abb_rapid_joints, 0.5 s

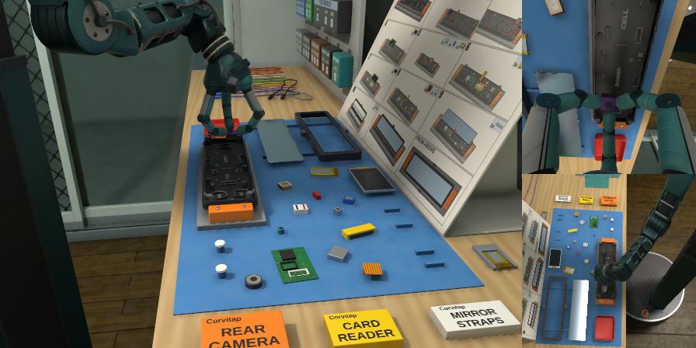R joints -85 8 87 -40 -88 -99, 180 351 67, 1 0 -100, -100 -6 -1, 20, tips 0 -21 137, 17 10 137, -11 7 134. Torso joints 811. Base. Camera 594 -423 370, -37 83 -41, 92 40 -2
MoveAbsJ [-85.4,8.2,86.5,-39.9,-88.1,-99.3], vmax, fine, tool0;
g_MoveTo 19.7;
Set_thumb [0.0,-21.3,136.9];
Set_index [17.4,10.1,137.0];
Set_middle [-11.3,6.5,133.6];
Set_torso [811.4];
Set_base [0.0,0.0,0.0];

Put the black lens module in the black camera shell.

MoveAbsJ [-90.3,13.9,75.3,-40.1,-89.5,-89.4], vmax, fine, tool0;
g_MoveTo 4.9;
Set_thumb [0.0,-17.6,134.7];
Set_index [11.7,7.2,133.5];
Set_middle [-12.0,6.6,134.0];
Set_base [-0.1,0.0,0.0];
